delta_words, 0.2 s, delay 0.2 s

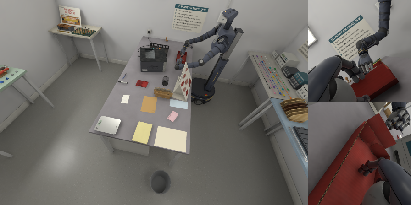R 524 1173 1920, -26 96 5, -26 -2 -97, 88, tips 15 -5 124, 23 98 125, 6 98 125, -9 41 66, -21 39 60. L 466 1112 1665, 25 66 71, -22 75 -62, 33, tips 15 -22 124, 24 -70 125, 6 -71 125, -10 -40 66, -22 -39 60. Base. Camera 1189, 5 78 62, 100 -6 0

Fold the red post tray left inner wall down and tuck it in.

R right 2 down 18 away 10 tipaway 4 tipright 1 close 15t500500500i500475501m500500500 L right 9 down 23 away 36 tipaway 6 ccw 6 tipright 2 open 1t500500500i500500500m500500500r499500500l500501500 B500500500
